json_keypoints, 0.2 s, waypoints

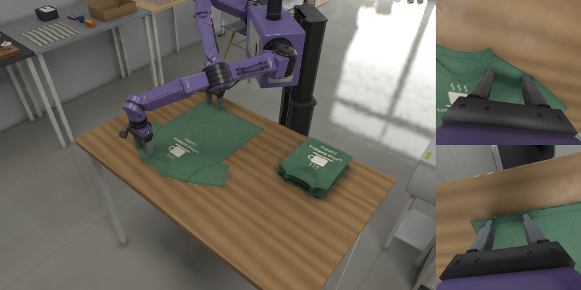R 313 28 19, 0 0 -100, -65 76 0, 60. L 642 307 19, 0 0 -100, 65 -76 0, 60. Base. Camera 462 1406 941, -9 -76 -65, -99 13 -2
{"right": {"points": [313.7, 28.3, 138.7, 339.0, -2.5, 18.6, 287.5, 58.5, 18.7]}, "left": {"points": [641.9, 307.0, 138.7, 667.6, 276.7, 18.6, 615.7, 337.6, 18.7]}, "base": [0.0, 0.0, 0.000]}

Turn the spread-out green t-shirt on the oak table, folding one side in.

{"right": {"points": [313.7, 28.3, 133.1, 339.1, -2.5, 13.1, 287.6, 58.5, 13.1]}, "left": {"points": [640.6, 307.1, 133.1, 666.9, 277.2, 13.0, 614.7, 337.9, 13.2]}, "base": [0.0, 0.0, -0.001]}
